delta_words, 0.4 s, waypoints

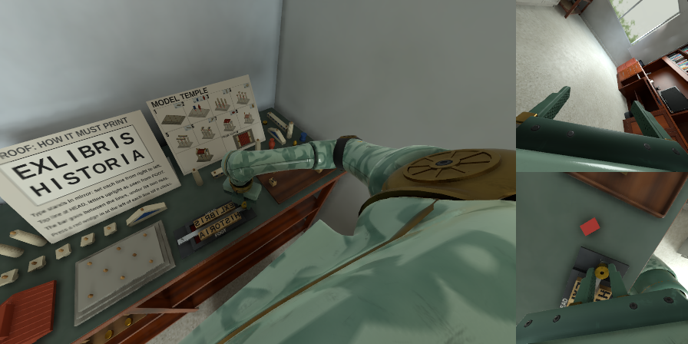R -48 547 295, 0 100 -1, 93 -1 -38, 24. L -239 755 -381, 29 25 -92, -66 -65 -38, 110. Base. Head -38 51. Camera 1381, 0 78 63, 100 0 0

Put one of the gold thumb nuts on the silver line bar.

R right 1 down 1 cw 2 close 23 L right 0 B500500500
